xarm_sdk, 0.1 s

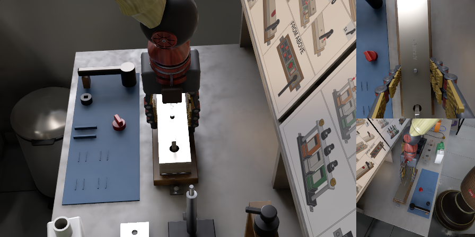R 590 -212 50, 14 19 -97, 82 -58 0, 55. Camera 219 -725 707, 42 56 -72, 79 -62 -2
arm.set_servo_cartesian([589.7, -211.8, 49.8, -180.0, -13.6, 54.8])
arm.set_gripper_position(355)

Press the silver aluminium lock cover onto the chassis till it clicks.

arm.set_servo_cartesian([589.9, -212.3, 48.2, -180.2, -13.6, 54.7])
arm.set_gripper_position(294)
